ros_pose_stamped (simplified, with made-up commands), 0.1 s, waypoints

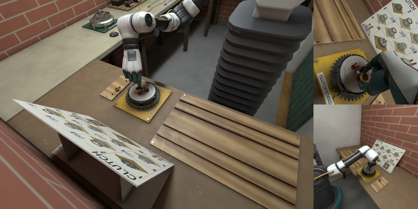R 516 -385 89, 0 -1 -100, 81 58 -1, 12, tips 15 27 124, 15 66 125, 7 42 71, -10 40 64, -21 39 58. Base. Camera 917 -18 558, -53 -38 -76, -52 85 -6
pose: {position: {x: 0.5164, y: -0.3847, z: 0.0891}, orientation: {x: 0.457, y: 0.889, z: -0.004, w: 0.001}}
gripper: {position: 0.0118}
thumb: {thumb_x: 0.0148, thumb_y: 0.0274, thumb_z: 0.1242}
index: {index_x: 0.0153, index_y: 0.0661, index_z: 0.1255}
middle: {middle_x: 0.0068, middle_y: 0.0422, middle_z: 0.0712}
ring: {ring_x: -0.0096, ring_y: 0.0400, ring_z: 0.0643}
little: {little_x: -0.0213, little_y: 0.0385, little_z: 0.0581}
base: {forward: 0.0000, left: 0.0000, turn_left: 0.000}

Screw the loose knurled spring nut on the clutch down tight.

pose: {position: {x: 0.5173, y: -0.3860, z: 0.0890}, orientation: {x: 0.189, y: 0.982, z: -0.001, w: -0.001}}
gripper: {position: 0.0116}
thumb: {thumb_x: 0.0151, thumb_y: 0.0281, thumb_z: 0.1244}
index: {index_x: 0.0152, index_y: 0.0658, index_z: 0.1254}
middle: {middle_x: 0.0058, middle_y: 0.0424, middle_z: 0.0725}
ring: {ring_x: -0.0096, ring_y: 0.0398, ring_z: 0.0658}
little: {little_x: -0.0210, little_y: 0.0390, little_z: 0.0595}
base: {forward: 0.0000, left: 0.0000, turn_left: -0.001}
